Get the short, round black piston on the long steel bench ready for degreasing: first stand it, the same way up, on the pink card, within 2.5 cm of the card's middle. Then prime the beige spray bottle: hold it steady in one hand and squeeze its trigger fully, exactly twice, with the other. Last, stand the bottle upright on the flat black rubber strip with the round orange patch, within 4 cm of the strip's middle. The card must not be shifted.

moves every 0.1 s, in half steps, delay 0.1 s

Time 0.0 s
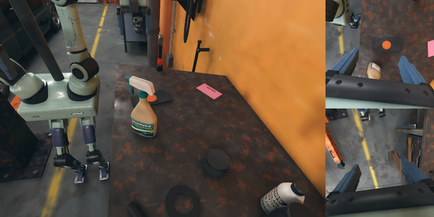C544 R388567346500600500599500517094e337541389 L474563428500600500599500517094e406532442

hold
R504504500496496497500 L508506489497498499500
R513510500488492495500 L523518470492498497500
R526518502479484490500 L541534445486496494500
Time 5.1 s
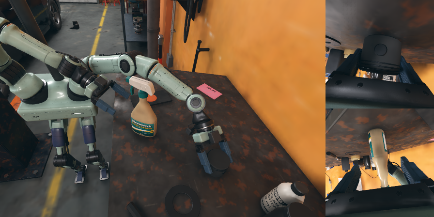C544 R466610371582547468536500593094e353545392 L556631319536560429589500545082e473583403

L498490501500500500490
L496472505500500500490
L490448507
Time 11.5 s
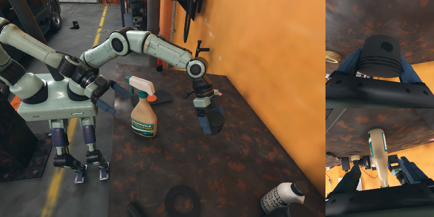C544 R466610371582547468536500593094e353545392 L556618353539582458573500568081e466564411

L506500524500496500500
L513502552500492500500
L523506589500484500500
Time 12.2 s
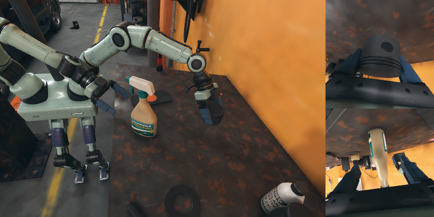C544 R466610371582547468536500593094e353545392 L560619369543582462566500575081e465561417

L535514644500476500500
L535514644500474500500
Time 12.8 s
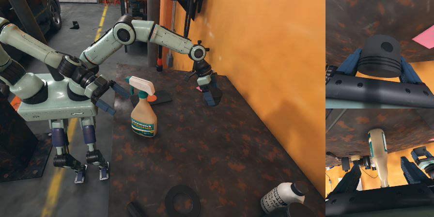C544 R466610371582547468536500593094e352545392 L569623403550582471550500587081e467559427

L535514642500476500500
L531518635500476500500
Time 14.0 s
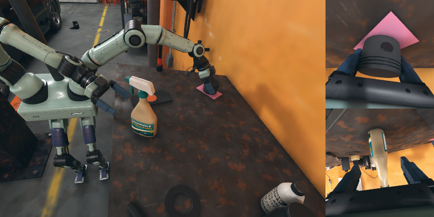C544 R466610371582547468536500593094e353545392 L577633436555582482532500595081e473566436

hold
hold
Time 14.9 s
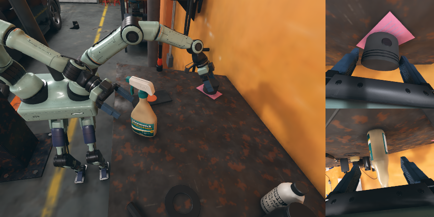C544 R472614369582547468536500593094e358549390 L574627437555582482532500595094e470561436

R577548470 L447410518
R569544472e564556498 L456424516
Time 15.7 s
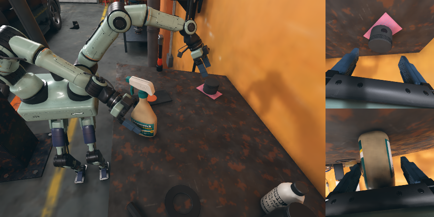C544 R490625362582547469536500593094e375563389 L563609440555582482531500595094e459550436

hold
hold
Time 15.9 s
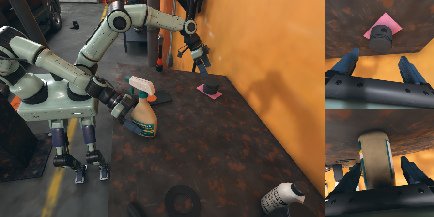C544 R490625361583547469535500594094e375563389 L563609440555582482531500595094e459550436

R500498500500500500460
R500498500500500500460
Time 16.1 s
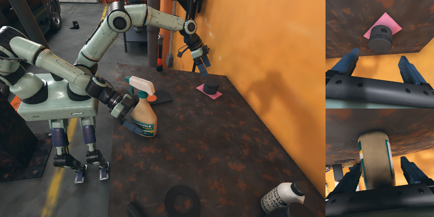C544 R490625362583547469535500594092e375563389 L563609440555582482531500595094e459550436

R500500500500500500460
R500500500500500500490
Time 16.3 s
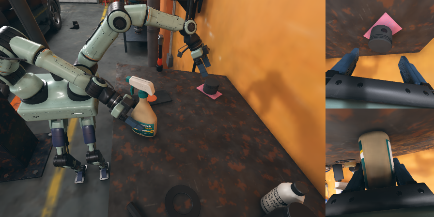C544 R490625361583547469535500594059e375563389 L563609440555582482531500595094e459550436

R500496500500500500490
R500478500500500500490
R500458500
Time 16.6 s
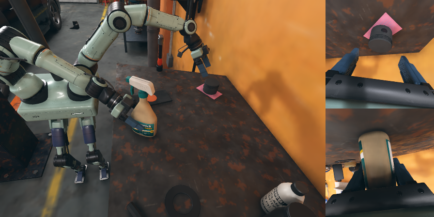C544 R490625361583547469535500594059e375563389 L563609440555582482531500595094e459550436

R500438500
R500428500
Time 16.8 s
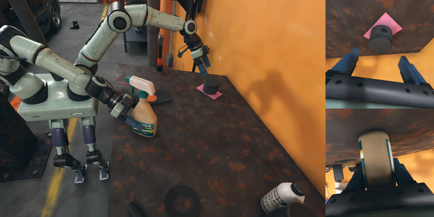C544 R490624361582548470535500594059e375562391 L563609440554582482531500595094e459550436

R498444501
R500462500498502496500
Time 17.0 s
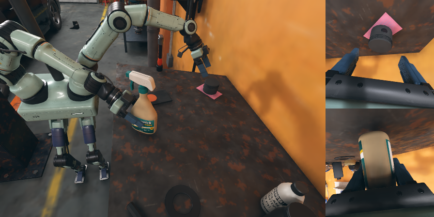C544 R490619361582548470535500594059e375559395 L563609440554582482531500595094e459550436

hold
hold
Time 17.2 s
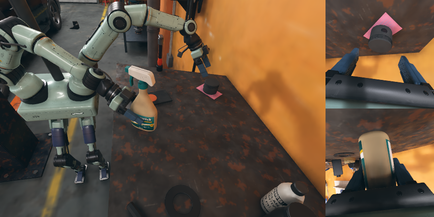C544 R490615361583548470535500594059e375558398 L563609440555582482531500595094e459550436

hold
R498496501
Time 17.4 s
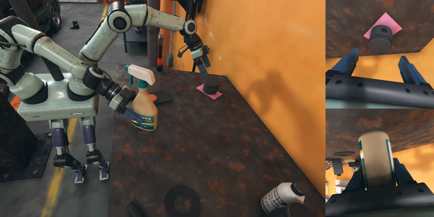C544 R490615361583547469535500594059e375558398 L563609440554582482531500595094e459550436

hold
hold
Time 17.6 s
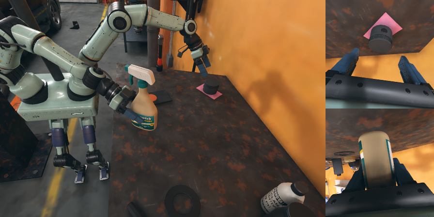C544 R490615361583547469535500594059e375558398 L563609440554582482531500595094e459550436

hold
R503498510500492500500 L478492489495506496488
R507498519500484500500 L458484475490514489500
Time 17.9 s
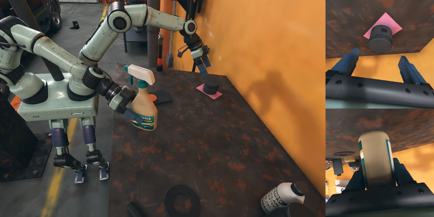C544 R490615361583547469535500594059e375558397 L563609440554582482531500595094e459550436

R513500534500470500500 L426472457484524481500
R515500542500462500500 L404464444479530477500
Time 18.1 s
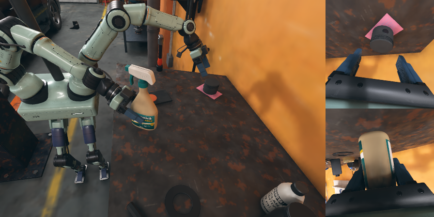C544 R491615362583547471533500595059e375558397 L561609439555581479534501594082e456548435

R518500549500456500500 L389460438476534476500
R520500553500454500500 L384458431476534474500
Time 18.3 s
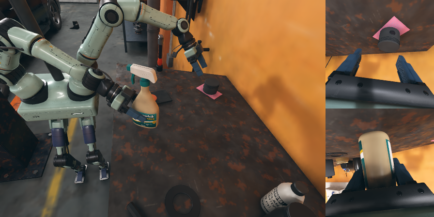C544 R492615365585548479524500597059e374559393 L555606435558576471541503591082e449544435

R519500555499452498500e505528461 L382456432475536473500
R518502556501452497500e507532465 L381454431475536473500
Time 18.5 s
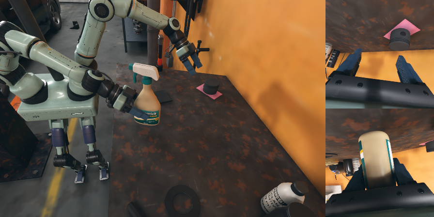C544 R493616369587548490511500599059e374560391 L546603430560570461550506587082e441539434

R517500554501452497500e511536469 L379454431475538473500
R516500553502454499500e519538479 L379454431475538473500
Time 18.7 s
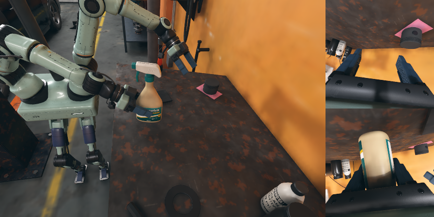C544 R495616374588548502498501600059e374563388 L536599424561562451558508581082e433536433

R517500554500454500500e525540487 L378454432475538473500
R515502551500456500500e529542492 L378454432475538473500
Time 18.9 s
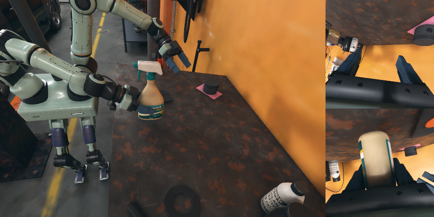C544 R496616378587547513485500599059e376566386 L527596419560554441567508574082e426534433

R511500544500462500500e531538495 L375454432475538473500
R507500532502470499500 L375454432475538473500
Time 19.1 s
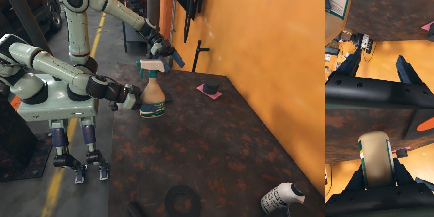C544 R498617382584548524472500596059e378569386 L517592414557545431574507567082e419533433

R504498521 L375454432474538475500e429494507
L378454437476536474500e433498510
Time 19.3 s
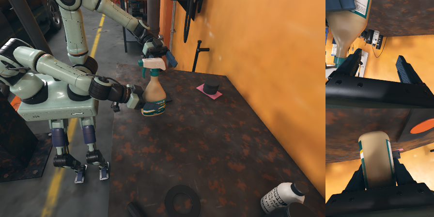C544 R499617385582548532463500593059e380572386 L508589408553536423581506559082e413532434

L394460447478532480500e444500509
L415468458482526482500
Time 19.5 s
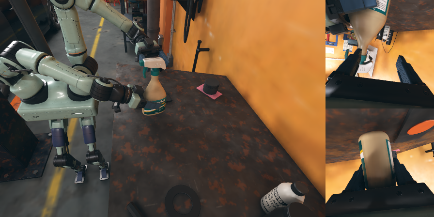C544 R499617387580548535460500592059e381573385 L498585403548527416586504550082e407532434

L446480474
hold
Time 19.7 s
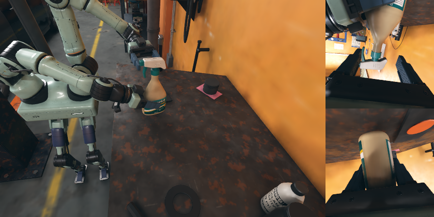C544 R499617387580548535460500592059e381573385 L490582399542520412590501543082e403532435

L490496494
hold
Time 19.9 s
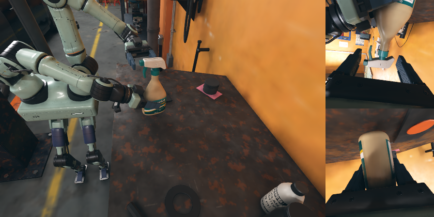C544 R499617387580548535460500592059e381573385 L487581398540517410591500541082e401532436

hold
hold
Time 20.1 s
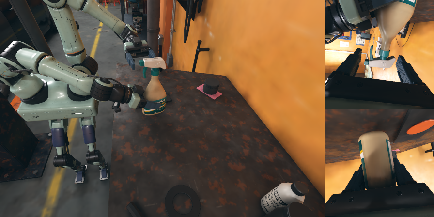C544 R499617387580548535460500592059e381573385 L487581397540517410592500540082e401532436

L506504481500502500500
L517506462
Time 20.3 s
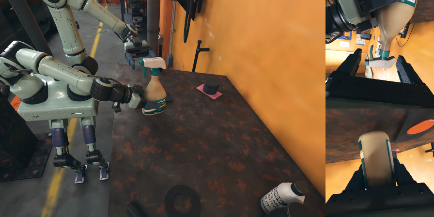C544 R499617387580548535460500592059e381573385 L487581397539517410592500540082e401532436

L527512439500504500500
L534512426501504502500
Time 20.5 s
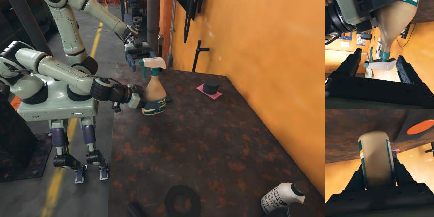C544 R499617387581548535460500592059e381573385 L488582394539517409592500539082e403532436

L532512427501504502500
L527512434
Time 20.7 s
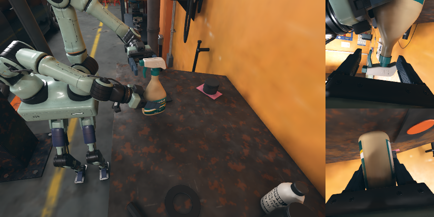C544 R499617387581548535460500592059e381573385 L491583388537517409592501538082e406532436

L521510449
L516508460
